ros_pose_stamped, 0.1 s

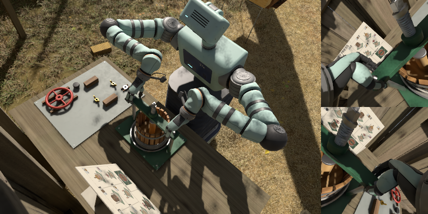R 496 -58 192, 5 0 -100, 100 2 5, 34, tips 13 13 104, 18 60 105, 4 61 105. L 492 171 192, 7 0 -100, -100 -1 -7, 34, tips 14 -6 105, 18 -53 106, 5 -53 106. Base. Camera 870 415 1042, -43 -36 -83, -73 68 8
right_pose: {position: {x: 0.4961, y: -0.0575, z: 0.1922}, orientation: {x: 0.701, y: 0.713, z: 0.021, w: 0.018}}
right_gripper: {position: 0.0341}
right_thumb: {thumb_x: 0.0133, thumb_y: 0.0134, thumb_z: 0.1045}
right_index: {index_x: 0.0182, index_y: 0.0597, index_z: 0.1055}
right_middle: {middle_x: 0.0039, middle_y: 0.0605, middle_z: 0.1055}
left_pose: {position: {x: 0.4919, y: 0.1714, z: 0.1918}, orientation: {x: -0.712, y: 0.702, z: -0.022, w: 0.024}}
left_gripper: {position: 0.0339}
left_thumb: {thumb_x: 0.0141, thumb_y: -0.0061, thumb_z: 0.1046}
left_index: {index_x: 0.0180, index_y: -0.0525, index_z: 0.1058}
left_middle: {middle_x: 0.0047, middle_y: -0.0526, middle_z: 0.1057}
base: {forward: 0.0000, left: 0.0000, turn_left: 0.000}

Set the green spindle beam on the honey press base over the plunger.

right_pose: {position: {x: 0.4959, y: -0.0570, z: 0.1936}, orientation: {x: 0.701, y: 0.713, z: 0.020, w: 0.018}}
right_gripper: {position: 0.0192}
right_thumb: {thumb_x: 0.0163, thumb_y: 0.0303, thumb_z: 0.1025}
right_index: {index_x: 0.0162, index_y: 0.0537, index_z: 0.1055}
right_middle: {middle_x: 0.0039, middle_y: 0.0465, middle_z: 0.0985}
left_pose: {position: {x: 0.4908, y: 0.1711, z: 0.1938}, orientation: {x: -0.711, y: 0.702, z: -0.022, w: 0.023}}
left_gripper: {position: 0.0194}
left_thumb: {thumb_x: 0.0151, thumb_y: -0.0401, thumb_z: 0.0966}
left_index: {index_x: 0.0169, index_y: -0.0329, index_z: 0.0973}
left_middle: {middle_x: 0.0043, middle_y: -0.0422, middle_z: 0.1016}
